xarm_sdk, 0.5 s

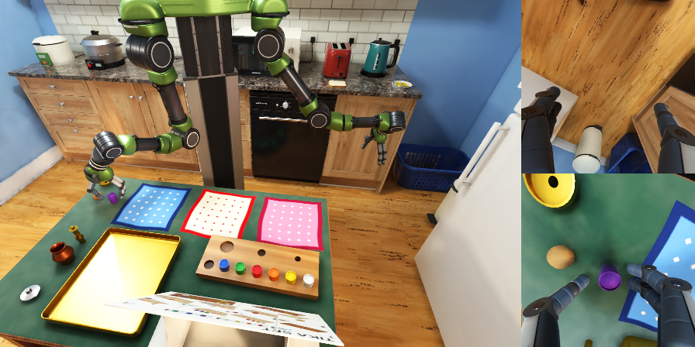R 228 -491 834, 0 0 -100, 10 100 0, 52, tips 0 -35 145, 12 34 146, -12 34 146. L 253 740 772, 0 0 -100, -100 0 0, 126, tips 0 75 145, 12 -74 147, -12 -74 147. Base. Camera 1105 -160 1534, -74 25 -63, 32 95 0
right.set_servo_cartesian([228.4, -490.8, 834.2, -180.0, 0.1, 174.5])
right.set_gripper_position(351)
right.move_thumb(0.0, -35.3, 145.0)
right.move_index(11.5, 34.0, 146.2)
right.move_middle(-11.5, 33.8, 146.3)
left.set_servo_cartesian([253.4, 740.0, 772.2, 179.9, -0.1, -90.0])
left.set_gripper_position(850)
left.move_thumb(0.0, 75.2, 145.4)
left.move_index(11.5, -74.1, 146.5)
left.move_middle(-11.5, -74.1, 146.5)
base.move(0.0, 0.0, 0.0)

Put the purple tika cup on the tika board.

right.set_servo_cartesian([228.1, -491.4, 832.3, -179.9, 0.2, 174.5])
right.set_gripper_position(291)
right.move_thumb(0.0, -31.3, 145.0)
right.move_index(11.5, 30.0, 146.2)
right.move_middle(-11.5, 29.3, 146.3)
left.set_servo_cartesian([253.4, 740.1, 772.2, 179.8, -0.1, -90.0])
base.move(-0.1, -0.1, 0.0)
